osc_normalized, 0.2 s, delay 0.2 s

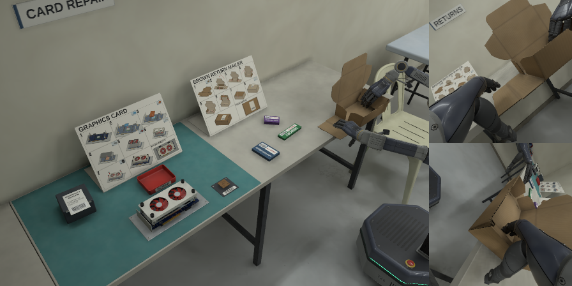R 517 -144 824, 31 -9 -95, 1 100 -9, 96, tips 15 -12 123, 21 96 126, 4 106 125, -13 107 122, -28 104 102. L 442 224 822, 50 -19 -84, -82 20 -53, 96, tips 15 13 123, 21 -106 124, 4 -106 126, -13 -107 122, -28 -104 102. Base. Camera -289 1687 1988, 60 -50 -63, -64 -77 0

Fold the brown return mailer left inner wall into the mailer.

[0.000, 0.000, 0.000, 0.000, 0.000, 0.000, -1.00, 0.000, 0.000, 0.000, 0.000, -0.022, 0.007, 0.000, 0.000, 0.000, 0.000, 0.000, 0.000, 0.000, 0.000, 0.000, 0.000, 0.000, 0.000, 0.000, 0.000, 0.000, -1.00, 0.000, 0.000, 0.000, 0.000, 0.000, 0.000, 0.000, 0.000, 0.000, 0.000, 0.000, 0.000, 0.000, 0.000, 0.000, 0.000, 0.000, 0.000]
